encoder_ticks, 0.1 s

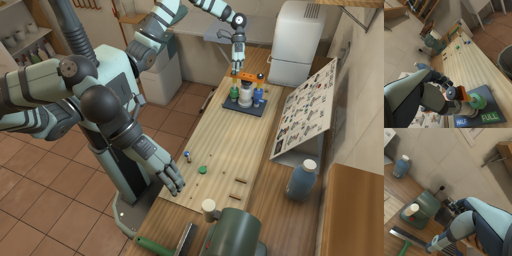R joints 152 28 54 89 67 -23 -32, 536 -187 419, 0 0 -100, 100 0 0, 81, tips 13 -10 103, 18 89 104, 3 90 105, -11 90 102. L joints 167 43 -49 93 -34 -57 -89, 360 488 211, 0 0 -100, -53 85 0, 34, tips 13 -16 104, 20 -63 105, 6 -63 105, -8 -34 55. Torso joints 828. Base. Camera 786 -354 883, -44 50 -75, 81 57 -9
3782,2365,2665,3059,2813,1789,1689,81,13,-10,103,18,89,104,3,90,105,-11,90,102,3946,2533,1489,3111,1660,1398,1038,34,13,-16,104,20,-63,105,6,-63,105,-8,-34,55,828,0,0,2048

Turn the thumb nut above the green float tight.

3780,2365,2664,3056,2811,1789,1687,81,13,-10,103,18,89,104,3,90,105,-11,90,102,3938,2426,1380,3251,1583,1659,1256,34,13,-15,104,20,-63,105,6,-63,105,-8,-33,55,828,0,0,2048
